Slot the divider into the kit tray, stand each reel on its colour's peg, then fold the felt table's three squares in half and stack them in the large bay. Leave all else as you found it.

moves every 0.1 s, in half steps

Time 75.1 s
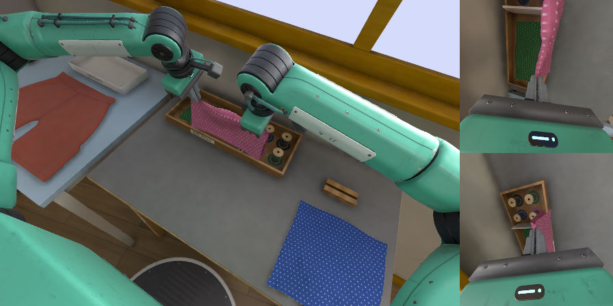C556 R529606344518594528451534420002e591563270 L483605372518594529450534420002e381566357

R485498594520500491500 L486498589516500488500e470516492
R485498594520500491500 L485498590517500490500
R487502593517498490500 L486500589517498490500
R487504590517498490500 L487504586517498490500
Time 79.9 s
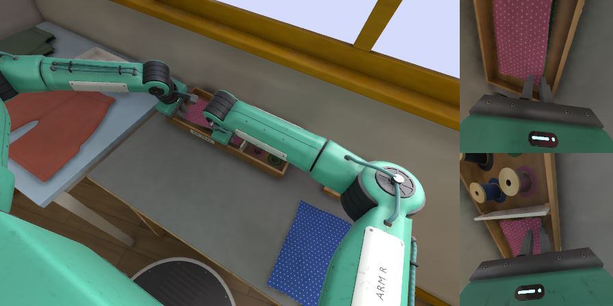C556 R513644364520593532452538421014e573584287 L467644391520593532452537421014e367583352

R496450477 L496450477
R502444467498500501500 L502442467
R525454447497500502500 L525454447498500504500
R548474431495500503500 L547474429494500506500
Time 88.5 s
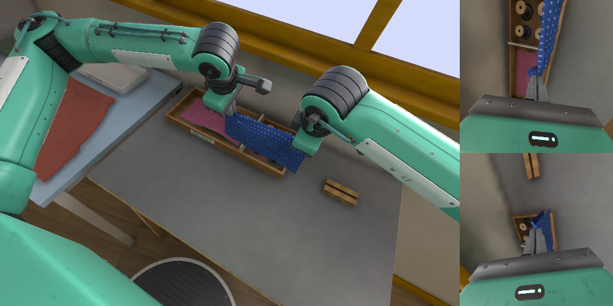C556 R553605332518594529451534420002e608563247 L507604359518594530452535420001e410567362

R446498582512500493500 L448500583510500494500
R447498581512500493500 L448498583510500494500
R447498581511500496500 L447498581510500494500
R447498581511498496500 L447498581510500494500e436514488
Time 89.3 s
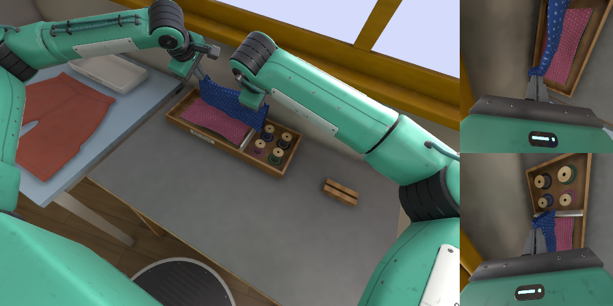C556 R530606369527586543455551426002e582562278 L484605396526586543455551426001e381574358

R458512568511500496500 L457512566510500494500
R468520553511500496500 L468520553510498494500
R480520534509498495500 L480520534507498496500
R488516519505498497500 L488514519505500497500
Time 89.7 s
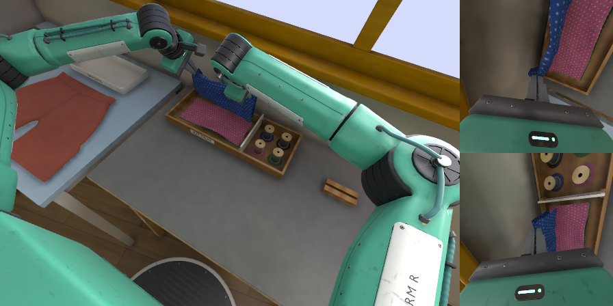C556 R523610380530582548458557429002e572564286 L477609407529583548457556429001e373578355

R495508507 L495506507
hold
hold
hold
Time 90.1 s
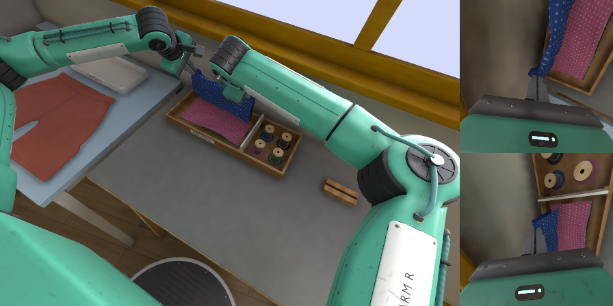C556 R523611381530582549458557429002e571565287 L476610408530582549458557430001e372579355

R501498497502500499500
hold
L503496494
hold
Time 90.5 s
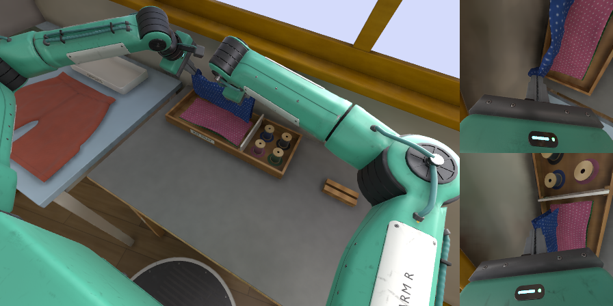C556 R523611381530582549458558430002e571565287 L477610408530582549458557430001e372579355

hold
hold
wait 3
R507504508 L507506508
R514512520 L514514520
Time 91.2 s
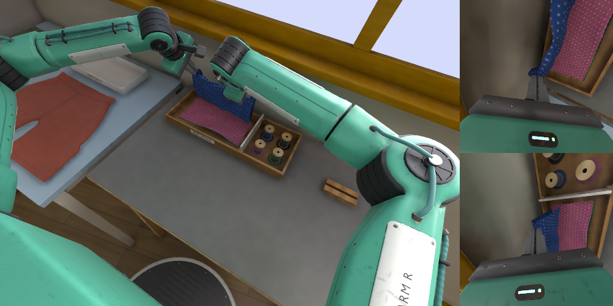C556 R524612383530582549458558430002e570566287 L478611409529582549458557430001e373579355

R520526530 L521526529
R519536528498500501500 L521534529
R504544502496500505500 L505542504497500502500e512508505
R488544475494500506500 L487544473493500504500
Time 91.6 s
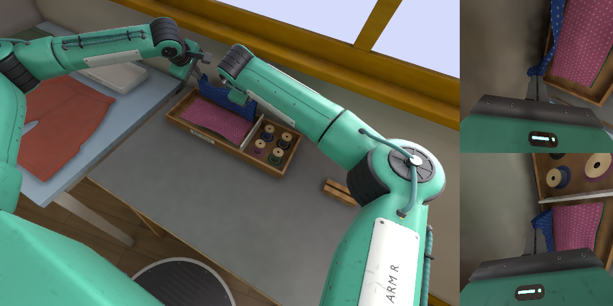C556 R526621386528584547457555428002e569570288 L480620413528584547457555428001e377581357

R479544459491500505500 L478542457491500505500
R475546457491500505500 L475544457490500506500
R478548457491500505500 L476548458491500508500
R481546458490500506500 L479546459492500507500
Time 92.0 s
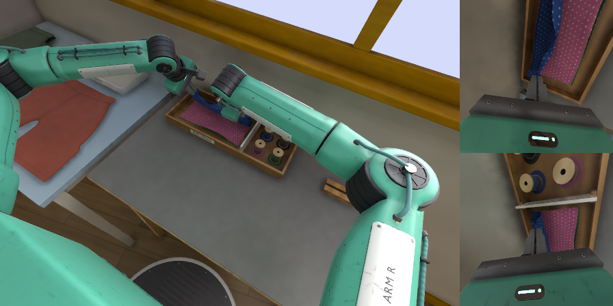C556 R520631377525588541455548425002e571575288 L475630404524588541455548425001e373584355

R480544456490500506500 L478544457491500505500
R477546456491500505500 L477544456491500505500
R476546458491500505500 L478544457491500505500
R478544462491500505500 L478544462491500505500
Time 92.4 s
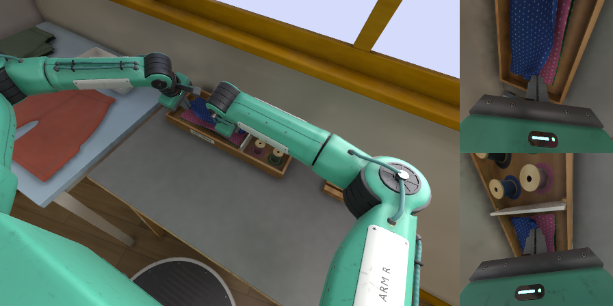C556 R515642368521591535453541422002e572581287 L470640395521591535453541422001e368587353

R484534468493500504500 L484532468493500504500
R490520478495500503500 L489520476495500503500
R495510487 L495508487497500502500
hold
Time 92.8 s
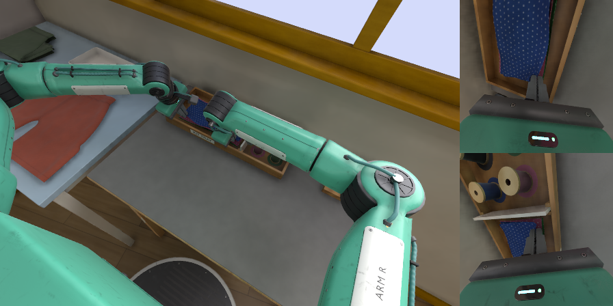C556 R513646364520593532452538420002e573584287 L467645391520593532452537420001e367588352

hold
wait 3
R502498496
R504498495
hold
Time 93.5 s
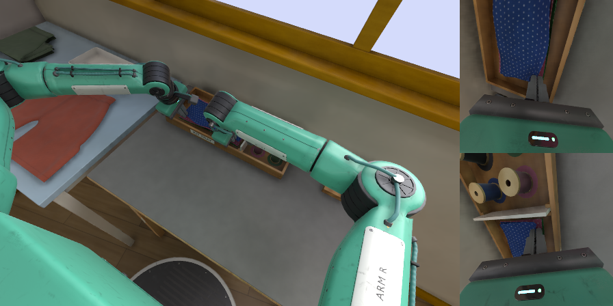C556 R514646364520593532452538420002e573584287 L468645391519593532452537420001e367588352

hold
hold
R501498497501500502512 L501498497500500500512
hold
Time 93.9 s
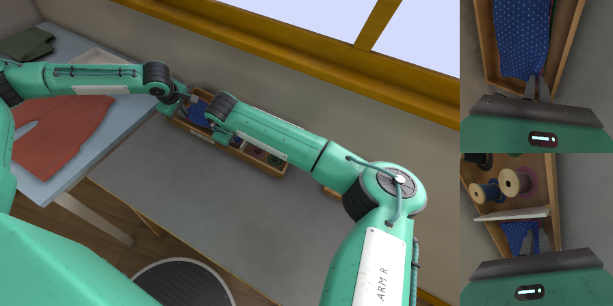C556 R514646364519593532452538421014e573584287 L468645391520593532452537420013e367588352

hold
hold
R500490496 L499494498
R497478490 L497482495
R494464485 L496472489e497484499
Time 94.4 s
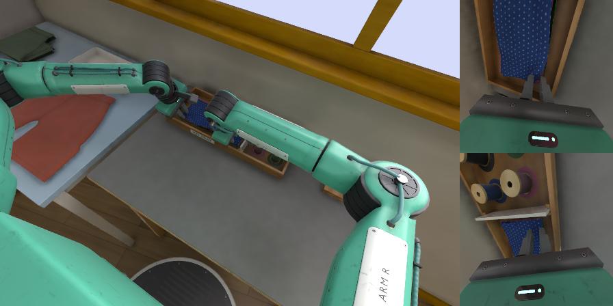C556 R513644364519593532452538421014e574583286 L467644391519593532452537420013e366588352

R493450476 L492466486
R502446464498500501500 L490464483
R519452445497500502500 L487460482
R535466429493500504500 L477460481498500504500
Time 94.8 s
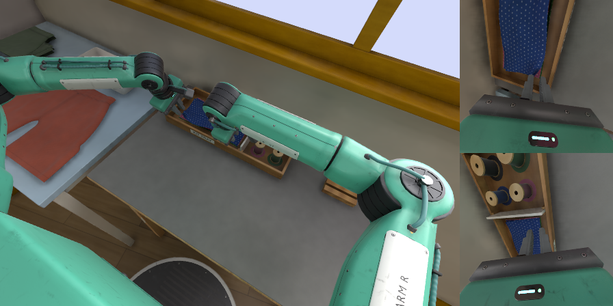C556 R514634356519593531452536420014e579577283 L465636388520593532452537420013e363585350

R547478422493500504500 L460466475494500506500
R553486416491500505500 L447474473493500504500
R554488414490500503500 L440478472491498505500
R557488414490500503500 L437480471490498506500
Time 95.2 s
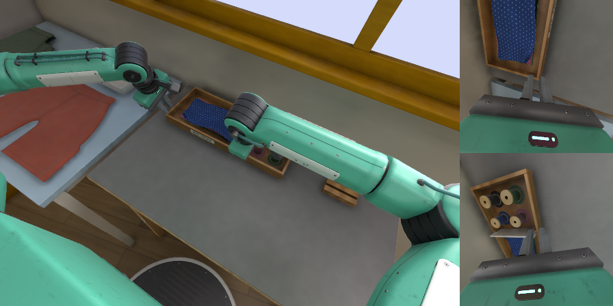C556 R525630339516595526451530418014e593576271 L454630383516595527452532418013e355583345

R557488414491498505500 L435484471490500506500
R557488414491498505500 L435486471491500508500
R556488413491500505500e553496423 L437486471492498507500
R553488416491500505500e547492422 L444488475491498505500
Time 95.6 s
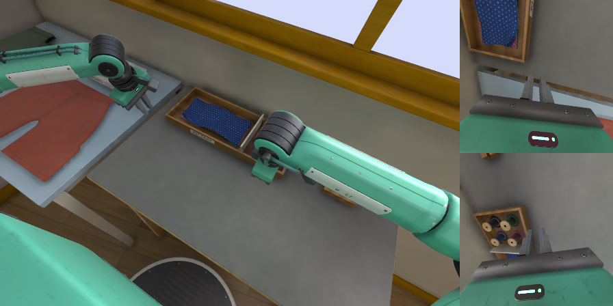C556 R537627320512597521451524416014e606575255 L440627377512597520451524416013e345582337

R550490423491500505500 L453490479491500505500
R542492437492500502500 L462490482493500504500
R531494454494500501500 L471492486
R516496472 L481494490498498501500
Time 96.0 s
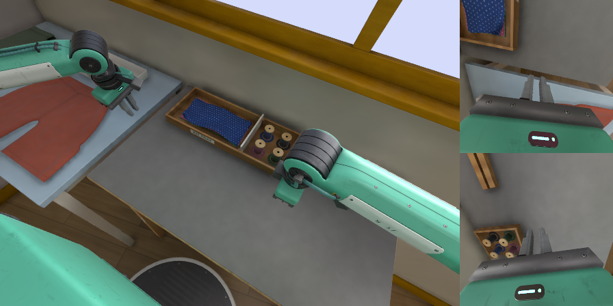C556 R546626307509598516451518415014e613574240 L431625373510598516451518415013e340582331

R506498487 L491496496499500503500
L499498498
L502498499500500500500
L501498497
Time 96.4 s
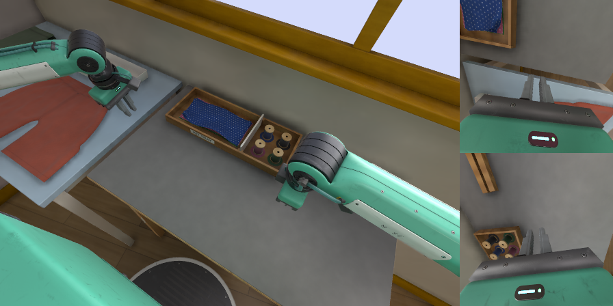C556 R547626305509598515451518415014e614575239 L430625373509598515451517415013e339582331

R501498497
hold
hold
hold
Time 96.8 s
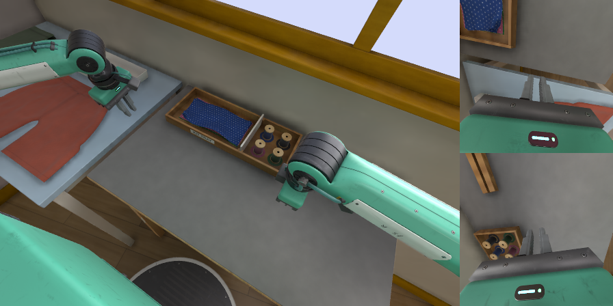C556 R547625305509598515451518415014e614574239 L430625373509598515451517415013e339582330

hold
hold
hold
hold
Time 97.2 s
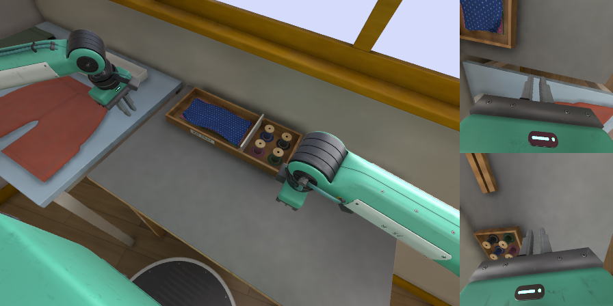C556 R547625305509598515451518415014e614574239 L430625373509598515451517415013e339582330

done
